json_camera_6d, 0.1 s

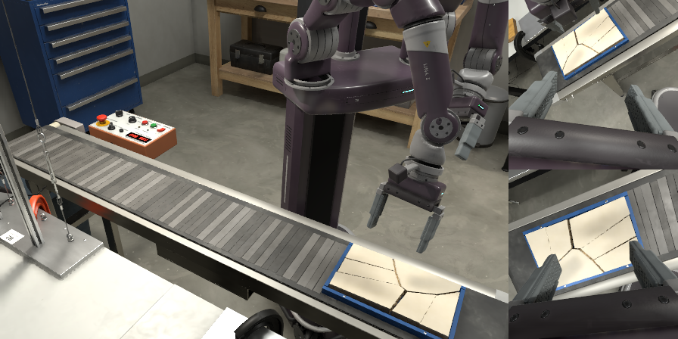R 283 126 827, -25 92 29, -75 -37 54, 94. L 417 -40 922, -42 90 -6, -36 -10 93, 94. Base. Camera 703, 1 -83 -55
{"right": {"position": [0.283, 0.126, 0.827], "rotation": [-0.612, 0.087, -0.786, -0.751, -0.375, 0.544], "gripper": 0.094}, "left": {"position": [0.417, -0.040, 0.922], "rotation": [-0.832, -0.417, -0.367, -0.358, -0.103, 0.928], "gripper": 0.094}, "base": [0.000, 0.000, 0.000]}

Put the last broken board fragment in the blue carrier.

{"done": true}
